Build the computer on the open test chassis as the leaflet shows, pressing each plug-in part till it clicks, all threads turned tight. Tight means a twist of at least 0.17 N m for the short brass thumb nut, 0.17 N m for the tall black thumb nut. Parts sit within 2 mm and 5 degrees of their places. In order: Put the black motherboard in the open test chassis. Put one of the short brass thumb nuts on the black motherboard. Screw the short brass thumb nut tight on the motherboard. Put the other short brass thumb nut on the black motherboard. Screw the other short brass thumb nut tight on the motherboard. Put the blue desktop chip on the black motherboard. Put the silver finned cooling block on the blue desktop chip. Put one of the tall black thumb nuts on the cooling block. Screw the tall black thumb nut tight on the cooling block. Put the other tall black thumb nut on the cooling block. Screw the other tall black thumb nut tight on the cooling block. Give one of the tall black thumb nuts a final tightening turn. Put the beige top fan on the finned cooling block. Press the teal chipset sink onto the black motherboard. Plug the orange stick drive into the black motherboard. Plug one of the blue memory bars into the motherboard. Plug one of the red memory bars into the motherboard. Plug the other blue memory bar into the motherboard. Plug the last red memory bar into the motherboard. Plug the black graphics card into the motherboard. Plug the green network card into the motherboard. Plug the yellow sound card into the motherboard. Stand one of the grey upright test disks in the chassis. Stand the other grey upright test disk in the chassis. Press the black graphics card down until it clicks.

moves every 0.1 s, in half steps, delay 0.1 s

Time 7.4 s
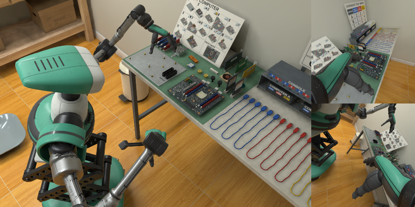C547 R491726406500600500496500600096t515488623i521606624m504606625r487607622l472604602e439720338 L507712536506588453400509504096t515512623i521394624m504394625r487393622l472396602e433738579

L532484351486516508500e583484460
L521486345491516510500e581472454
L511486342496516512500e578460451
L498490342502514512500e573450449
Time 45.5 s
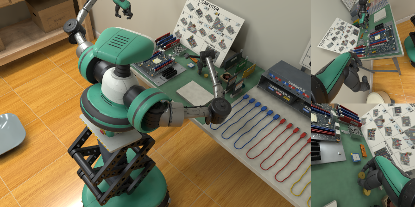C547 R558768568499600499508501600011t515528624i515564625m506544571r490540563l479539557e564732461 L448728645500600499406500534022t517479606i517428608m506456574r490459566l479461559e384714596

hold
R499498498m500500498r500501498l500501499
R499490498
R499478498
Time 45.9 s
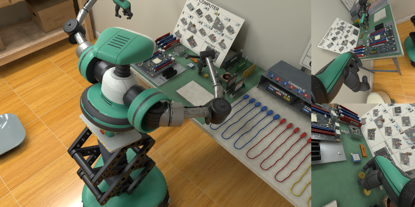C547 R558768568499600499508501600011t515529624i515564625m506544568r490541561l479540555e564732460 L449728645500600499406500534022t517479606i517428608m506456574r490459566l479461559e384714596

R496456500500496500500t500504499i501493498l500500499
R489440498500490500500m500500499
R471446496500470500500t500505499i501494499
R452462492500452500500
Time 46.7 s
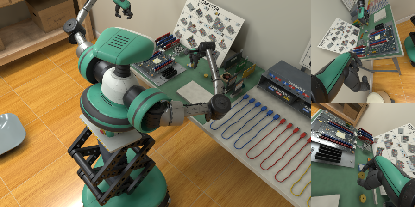C547 R545755566500600499460501592011t515528624i515563626m507544566r490542559l478541554e563729465 L449728645500600499406500534022t517479606i517428608m506456574r490459566l479461559e384714596

R434498491498434501500t500510498i501490497m500501498r500501498
R434498491500434500500t501510498m500501498l500501498
R435498492501434502500r499501498
R436500490501434502500t501509498i501492498
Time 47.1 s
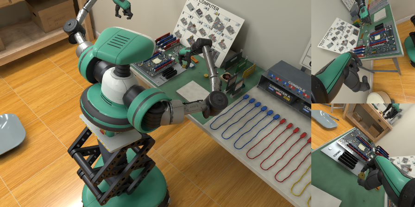C547 R529754564500600499419500559011t515528624i515562625m507545563r490543557l478542551e561731474 L449728645500600499406500534022t517479606i517428608m506456574r490459566l479461559e384714596

R437498492500434500500t501508498i501493498e479496551
R434498491500434500500t500505499i500496499m500499501r500500501l501499501e476492554
R435496492500436500500m500499502r500499502l501499502
R434498491498436501500t500504499m500499503r500499503
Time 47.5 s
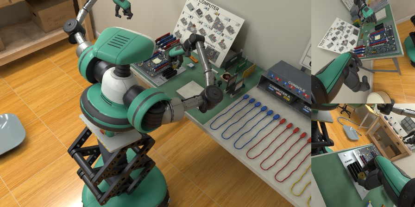C547 R518754562500600500402500521011t515528624i515563626m507545564r490543557l478541552e556731484 L449728645500600499406500534022t517479606i517428608m506456574r490459566l479461559e384714596

R434498491500434500500i501496499l501499502e467482555
R434498491500434500500m500500502e468468552
R435498492500434500500t501505499i501495499r500500501e465454549
R435498492500436500500t501506498i501494498e463448548
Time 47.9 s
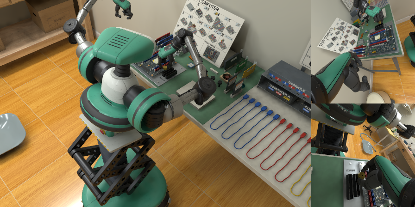C547 R505754561500600499403500475011t515528624i516564626m507544567r490542559l479540554e549725495 L449728645500600499406500534022t517479606i517428608m506456574r490459566l479461559e384714596

R437496492500438500500t501507498i501493498m500500499r500500499e457448546
R441500490500442500500t501508498i501492498l500501499e456452542
R452510492500452500500t500509498i501491498m500501497r500501498l500501498e463460531
R468522495500468500500t500510498i501490497r500501498e474476521
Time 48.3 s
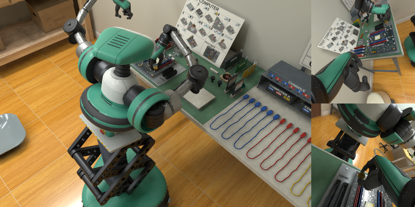C547 R491755559500600499425500434010t515529624i516563626m507544565r490542558l478541553e540715504 L448728645500600499406500534022t517479606i517428608m506456574r490459566l479461559e384714596

R484526497500484500500m500501498r500501498l500501498e485486512
R494522500500494500500t501506499i501493498e493492505
R499514498t501504499i500497499m500499501r500499500l501500500
Rm500499502r500499502l501499502
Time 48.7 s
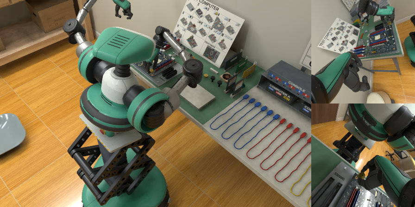C547 R489759559500600499430500428011t515528624i516563625m507545564r490543557l478542551e539713505 L449728645500600499406500534022t517479606i517428608m506456574r490459566l479461559e384714596

Rm500499503
R500500500r500500502l500499502
hold
hold
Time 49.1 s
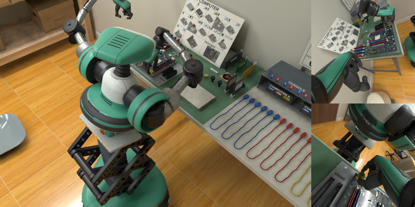C547 R489759558500600499430500428011t516529624i515564625m507544566r490542559l478540554e539714505 L449728645500600499406500534022t517479606i517428608m506456574r490459566l479461559e384714596

hold
R502500499t500506498i501492498
R504502500t500507498m500500499r500500499l500501499
R507504502502502499500r500500498
R504506500m500501498r500501498l500501498
R502506499
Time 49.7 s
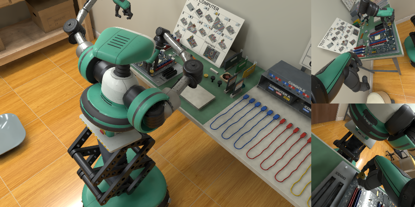C547 R490760559500600500430500429010t515529624i515563625m507544566r490542558l478541553e539714504 L448728645500600499406500534022t517479606i517428608m506456574r490459566l479461559e384714596

R502506499
R500504500
R500502500
R500502500
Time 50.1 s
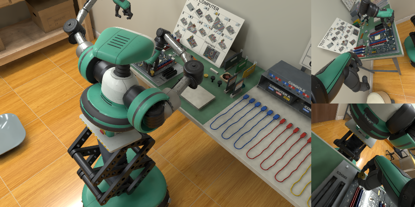C547 R490761559500600500430500429010t515529624i515563625m507545564r490543557l478541552e539715504 L448728645500600499406500534022t517479606i517428608m506456574r490459566l479461559e384714596

R500502500
R500502500
R500502500
hold
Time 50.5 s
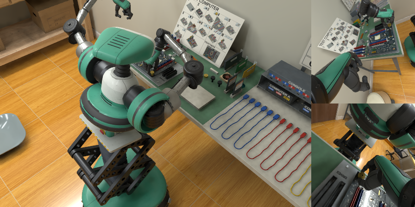C547 R490762559501600500430500429010t515529624i515563625m507545564r490543557l478541552e539715504 L448728645500600499406500534022t517479606i517428608m506456574r490459566l479461559e384714596

R500500500
R500502500
hold
R500502500
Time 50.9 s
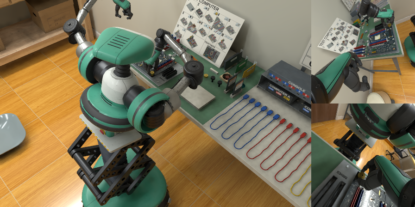C547 R490762559501600500430500429010t516529624i515564625m507545564r490543557l478541552e539715504 L448728645500600499406500534022t517479606i517428608m506456574r490459566l479461559e384714596

R500502500t500507499i502491498m500500499r500500499
Rt500509498i502489497
R500504500t500511497i502488496l501500499
Rt500513497i501486496
Rt500514496i502485495m500500499
Rt501516496i503484495
Rt501516495
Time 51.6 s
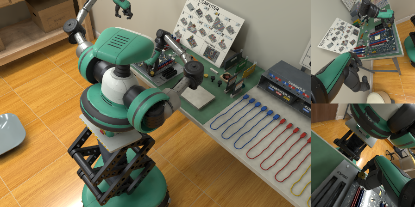C547 R490763558500600500430500429009t516530624i515563625m507545563r490543556l479541551e540715504 L449728645500600499406500534022t517479606i517428608m506456574r490459566l479461559e384714596

hold
R501502504500524500500i502483494
R505502507500570500500e545502460
R507502506500604500500e566496432
